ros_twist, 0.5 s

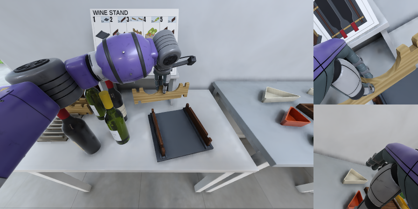R 387 -440 396, 32 -22 -92, 76 -52 39, 96, tips 15 -12 123, 21 106 124, 4 106 125, -13 107 122. L 583 -32 227, -5 -3 -100, -99 -12 5, 7, tips 15 -34 124, 21 -56 126, 4 -56 126, -13 -54 122. Base. Head 0 43. Camera 172 0 512, 73 0 -68, 0 -100 0

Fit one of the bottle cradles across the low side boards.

right_twist: {linear: {x: 0.000, y: 0.000, z: 0.000}, angular: {x: 0.00, y: 0.00, z: 0.00}}
right_gripper: {position: 0.096}
right_thumb: {thumb_x: 0.000, thumb_y: 0.000, thumb_z: 0.000}
right_index: {index_x: 0.000, index_y: 0.000, index_z: 0.000}
right_middle: {middle_x: 0.000, middle_y: 0.000, middle_z: 0.000}
right_ring: {ring_x: 0.000, ring_y: 0.000, ring_z: 0.000}
left_twist: {linear: {x: 0.039, y: -0.112, z: -0.144}, angular: {x: 0.04, y: -0.07, z: 0.03}}
left_gripper: {position: 0.000}
left_thumb: {thumb_x: 0.000, thumb_y: 0.000, thumb_z: 0.000}
left_index: {index_x: 0.000, index_y: 0.000, index_z: 0.000}
left_middle: {middle_x: 0.000, middle_y: 0.000, middle_z: 0.000}
left_ring: {ring_x: 0.000, ring_y: 0.000, ring_z: 0.000}
cmd_vel: {linear: {x: 0.000, y: 0.000}, angular: {z: 0.000}}
head: {pan: 0.00, tilt: 0.00}
